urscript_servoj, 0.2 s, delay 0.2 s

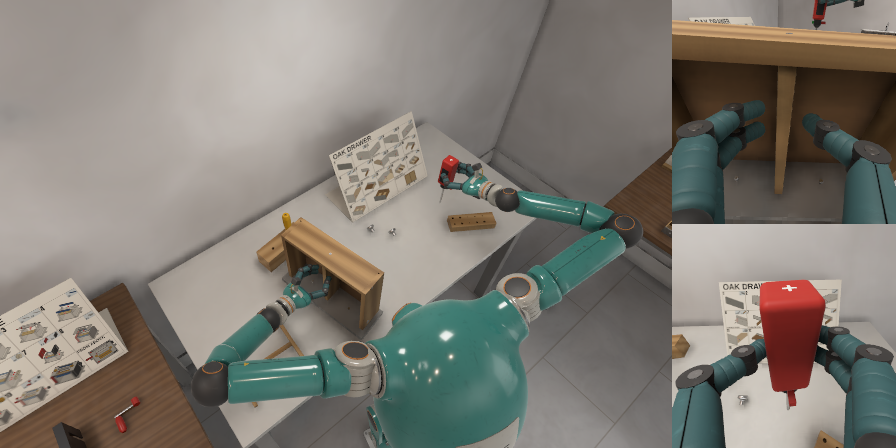R joints 91 112 -79 130 -160 22 -4, 550 -328 335, 92 26 -29, 28 -96 3, 34, tips 0 -21 142, 12 30 148, -12 30 148. L joints 78 104 -94 130 46 28 117, 414 192 211, 46 -86 -20, -88 -47 1, 35, tips 0 27 145, 12 -26 147, -12 -26 146. Torso joints 448. Base. Camera -249 390 1403, 56 -21 -80, -38 -93 -2
servoj([1.5916, 1.9571, -1.3846, 2.2720, -2.7912, 0.3823, -0.0734]) # right
rq_move(186) # right
set_thumb([0.000, -0.021, 0.142]) # right
set_index([0.012, 0.030, 0.148]) # right
set_middle([-0.012, 0.030, 0.148]) # right
servoj([1.3603, 1.8225, -1.6465, 2.2742, 0.7944, 0.4834, 2.0501]) # left
rq_move(184) # left
set_thumb([0.000, 0.027, 0.145]) # left
set_index([0.012, -0.026, 0.147]) # left
set_middle([-0.012, -0.026, 0.146]) # left
set_torso([0.448])
set_base([0.000, 0.000, 0.0000])

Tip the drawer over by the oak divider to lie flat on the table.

servoj([1.5923, 1.9582, -1.3846, 2.2731, -2.7918, 0.3821, -0.0730]) # right
rq_move(215) # right
set_thumb([0.000, 0.018, 0.115]) # right
set_index([0.012, -0.010, 0.132]) # right
set_middle([-0.012, -0.009, 0.132]) # right
servoj([1.3882, 1.7088, -1.6380, 2.2660, 0.9813, 0.3947, 1.8798]) # left
rq_move(181) # left
set_thumb([0.000, 0.027, 0.146]) # left
set_base([0.000, 0.000, -0.0001])
